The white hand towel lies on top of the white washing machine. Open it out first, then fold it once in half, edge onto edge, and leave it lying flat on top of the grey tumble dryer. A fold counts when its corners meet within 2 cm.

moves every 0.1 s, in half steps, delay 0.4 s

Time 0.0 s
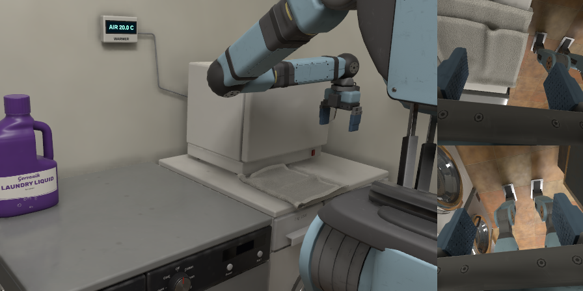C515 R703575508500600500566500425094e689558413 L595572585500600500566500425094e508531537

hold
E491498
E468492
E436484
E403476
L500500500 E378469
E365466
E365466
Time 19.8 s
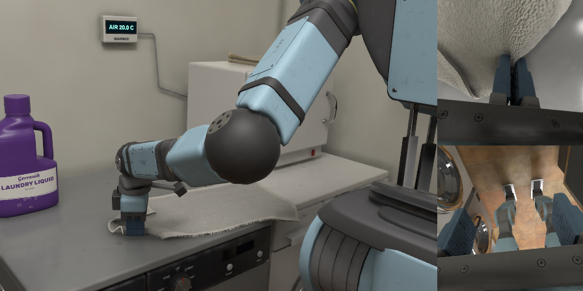C515 R703575508500600500566500425094e689559413 L459616484499599514509514401005e511538397

L498480505475500499500
L498474510470500497500e468504531
L500474509470500497500e480518536
L500474509470500497500e472510538
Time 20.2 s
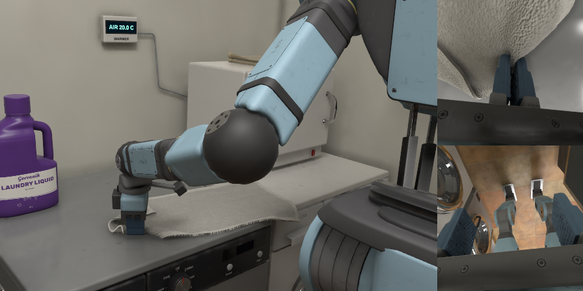C515 R703575508500600500566500425094e689559413 L459616484499599514509514401005e510538398

L499476507470500497500e460496537
L497478508470500497500e454492538
L497480508470500497500e455492539
L500480509470500497500e458492542
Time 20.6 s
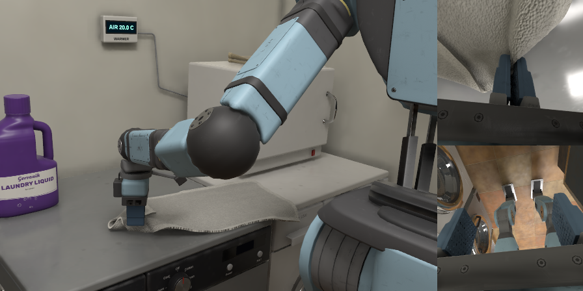C515 R703575508500600500566500425094e689558413 L459610486501600491509491401005e503539405

L500480509470500497500e464492540
L500488504481500498500
L501496502
hold
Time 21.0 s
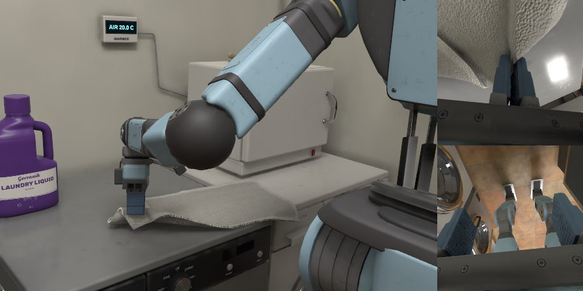C515 R703575508500600500566500425094e689558413 L459605488503595468509468406005e493537414

hold
hold
hold
hold
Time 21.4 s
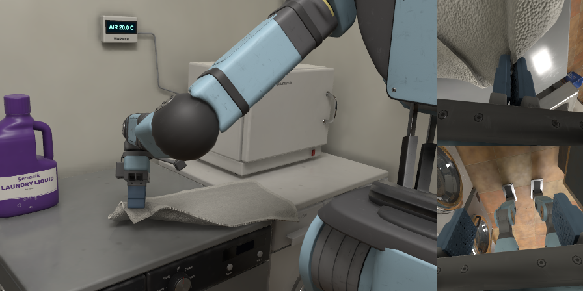C515 R703575508500600500566500425094e689558413 L459603489504591458509458410005e490537417

hold
hold
L498510505490500498500
L498520510481500498500
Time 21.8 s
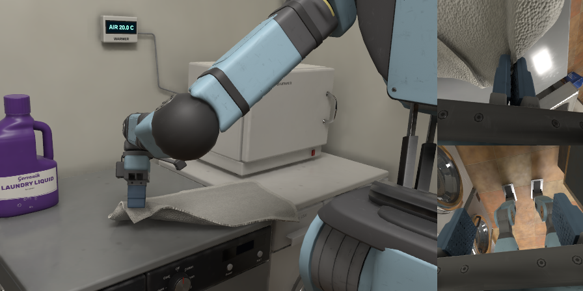C515 R703575508500600500566500425094e689558413 L459603489504591458508458410005e490537417

L498522514479500499500
L500520518484500499500
L499518521488500499500
L499518521
L498516523
